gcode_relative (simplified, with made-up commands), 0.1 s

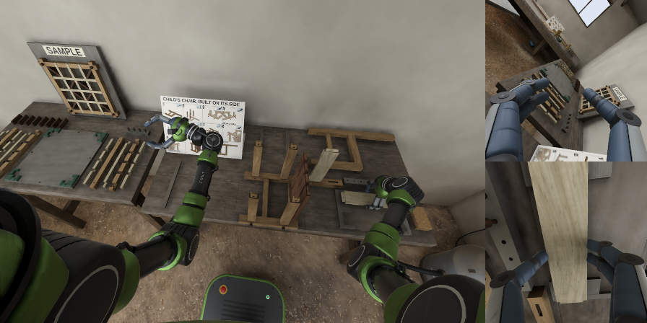R 574 -510 839, 0 0 -100, -100 -3 0, 53, tips 0 -34 145, 12 36 146, -12 36 146. L 566 417 1142, -18 97 -16, 69 24 68, 51, tips 0 35 145, 12 -34 146, -12 -34 146. Base. Head 8 55. Camera 106 8 1700, 56 8 -82, 14 -99 0

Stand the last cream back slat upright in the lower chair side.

T1 G91 G1 X0.7 Y0.2 Z0.9 A0.0 B0.0 C0.0 S38.5
T2 G91 G1 X0.0 Y0.0 Z0.0 A0.0 B0.0 C0.0 S51.9
